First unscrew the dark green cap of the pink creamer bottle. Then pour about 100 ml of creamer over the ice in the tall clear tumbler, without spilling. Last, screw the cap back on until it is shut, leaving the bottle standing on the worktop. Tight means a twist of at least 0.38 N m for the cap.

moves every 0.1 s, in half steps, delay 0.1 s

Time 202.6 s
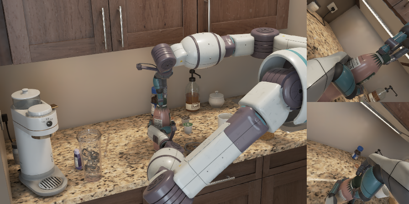C521 R501660666500600500505500600046t522524653i530590655m506590655e611601669 L504692671540500592592500460040t522470651i530405652m507413652e504672502

Rt500504500i500495500m500495500
Rt500499500i500495500m500495500
Ri500495500m500495500
Rt500505499i500498499m500499499
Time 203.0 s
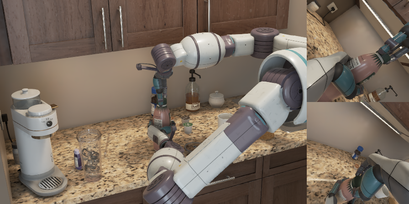C521 R501660666500600500505500600040t522524653i530584655m506584655e611601669 L504692671540500592592500460040t522470651i530405652m507413652e504672502

Rt501523496i500489497m500495498
Rt503539489i500479493m500490496
R500500500500496500500t504543485i500474490m501486494
R500500500500488500500i499473490
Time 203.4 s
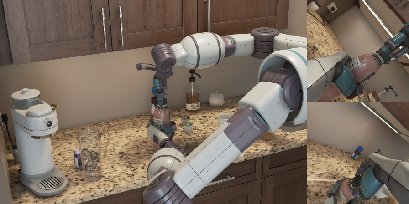C521 R501660666500600500505500600035t522529653i530583654m505584654e611601669 L504692671540500592592500460040t522470651i530405652m507413652e504672502

R500500500500474500500t505542485i499471490m501484494
R500498500500452500500i499472490
R500498500500432500500
R500500500500414500500e570502558
